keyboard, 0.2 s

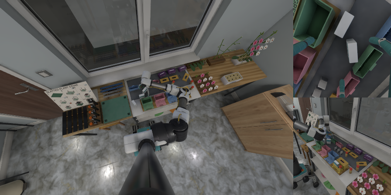R -7 1057 503, 0 100 -1, -29 1 96, 154, tips 0 -84 199, 72 41 200, -72 42 200. Base. Camera 1929, 0 93 36, 100 0 0

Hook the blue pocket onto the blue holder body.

> a47 w8
